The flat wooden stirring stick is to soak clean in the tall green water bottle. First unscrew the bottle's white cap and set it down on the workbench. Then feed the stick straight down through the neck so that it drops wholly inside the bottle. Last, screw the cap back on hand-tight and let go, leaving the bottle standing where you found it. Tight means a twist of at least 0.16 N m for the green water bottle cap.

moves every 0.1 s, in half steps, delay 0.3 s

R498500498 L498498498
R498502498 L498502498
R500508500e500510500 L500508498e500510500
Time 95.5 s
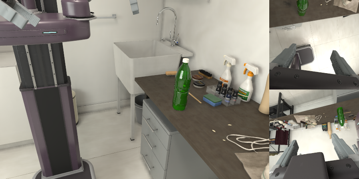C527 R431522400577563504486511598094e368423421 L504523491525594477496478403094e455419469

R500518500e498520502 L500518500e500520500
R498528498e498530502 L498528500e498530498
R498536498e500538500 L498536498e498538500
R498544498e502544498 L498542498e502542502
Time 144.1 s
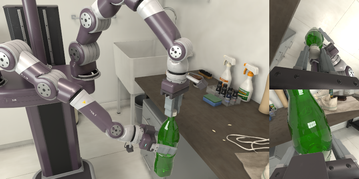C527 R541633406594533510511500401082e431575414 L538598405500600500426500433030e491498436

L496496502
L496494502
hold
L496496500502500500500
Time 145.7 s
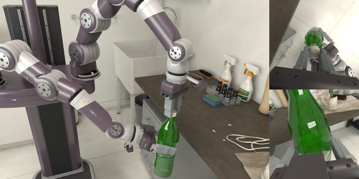C527 R541633406594534510511500401082e431575414 L538599405499600501426500433030e491499435

L496494500498498500500
hold
L498496502
L500500502
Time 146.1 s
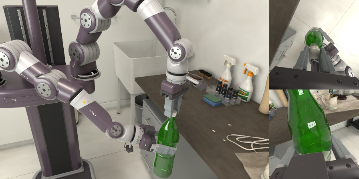C527 R541634406593534510511500401082e431575414 L538599405499600501426500433030e491499435

L500504500
L498508500
L496508502
R498494502 L496494502
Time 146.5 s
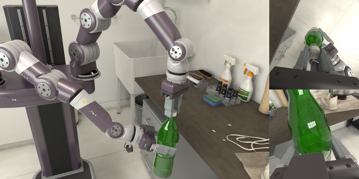C527 R541634406593534510511500401082e431575414 L538598405499600500427500432030e491499436

R498492502
hold
hold
hold
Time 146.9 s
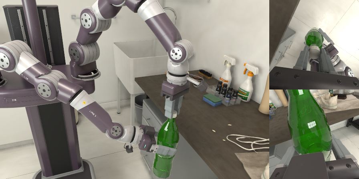C527 R541634406594534510511500401082e431576414 L538599405499600500427500432030e492499435

hold
R496496502500500500500
L496496502500502498500
L496494502
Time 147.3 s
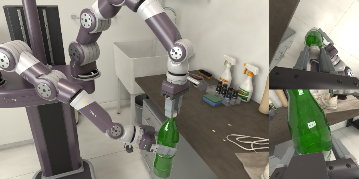C527 R541634406593534510511500401082e431576414 L538599405499600500427500432030e492499435

hold
L494498500
L496502500
L496506502
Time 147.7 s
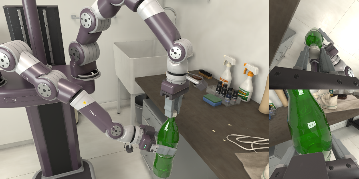C527 R541634406593534510511500401082e431575414 L538599405500600500426500433030e491499435

L498508502
L496510502
R496496502 L496496502
R498492502
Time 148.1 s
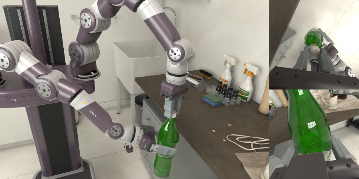C527 R541634406593534510511500401082e431576414 L538599405500600500426500433030e491499435

hold
hold
hold
hold
